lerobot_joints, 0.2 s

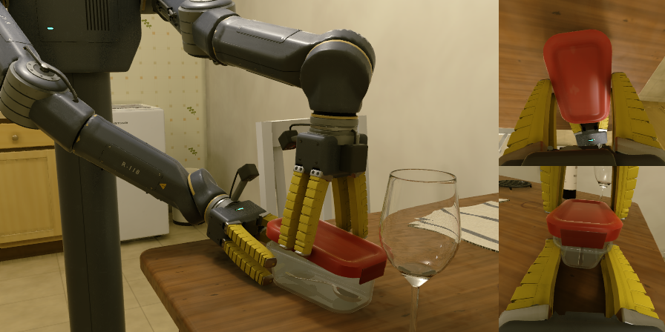R joints 56 -13 -112 46 -10 -58 -45, 728 225 28, 92 32 -25, 32 -95 0, 74. L joints 72 -10 79 26 79 95 151, 787 245 75, -2 -5 -100, 28 -96 4, 93. Camera 1333 -106 308, -90 39 -19, 40 92 -1
{"right_j1.pos": 55.8, "right_j2.pos": -12.9, "right_j3.pos": -112.0, "right_j4.pos": 45.8, "right_j5.pos": -9.7, "right_j6.pos": -58.0, "right_j7.pos": -45.2, "right_grip.pos": 67, "left_j1.pos": 72.1, "left_j2.pos": -9.9, "left_j3.pos": 79.1, "left_j4.pos": 26.2, "left_j5.pos": 78.7, "left_j6.pos": 95.1, "left_j7.pos": 150.9, "left_grip.pos": 84}

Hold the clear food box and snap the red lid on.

{"right_j1.pos": 55.8, "right_j2.pos": -12.9, "right_j3.pos": -112.0, "right_j4.pos": 45.8, "right_j5.pos": -9.7, "right_j6.pos": -57.9, "right_j7.pos": -45.2, "right_grip.pos": 59, "left_j1.pos": 72.0, "left_j2.pos": -10.2, "left_j3.pos": 78.8, "left_j4.pos": 26.3, "left_j5.pos": 78.2, "left_j6.pos": 95.3, "left_j7.pos": 151.2, "left_grip.pos": 75}
